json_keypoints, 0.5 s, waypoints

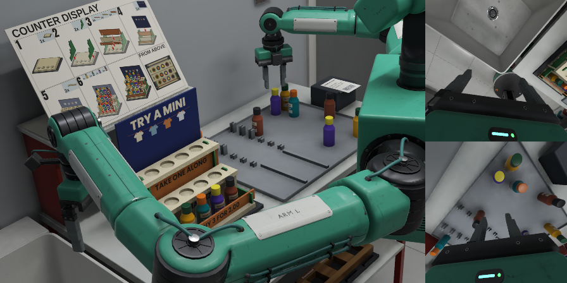R 502 -633 156, -1 1 -100, -87 -50 0, 42. L 617 342 260, 0 0 -100, 0 -100 0, 110. Base. Camera 36 1181 939, 32 -83 -46, -94 -32 -8
{"right": {"points": [502.6, -633.6, 275.6, 528.8, -616.8, 155.6, 474.8, -648.2, 155.6]}, "left": {"points": [616.9, 342.3, 379.7, 616.7, 277.5, 259.6, 616.7, 407.5, 259.8]}, "base": [0.0, 0.0, 0.000]}

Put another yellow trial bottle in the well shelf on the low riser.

{"right": {"points": [503.7, -757.0, 256.5, 532.6, -746.0, 136.5, 474.5, -769.1, 136.6]}, "left": {"points": [617.3, 342.1, 379.6, 617.0, 277.2, 259.5, 617.0, 407.2, 259.7]}}
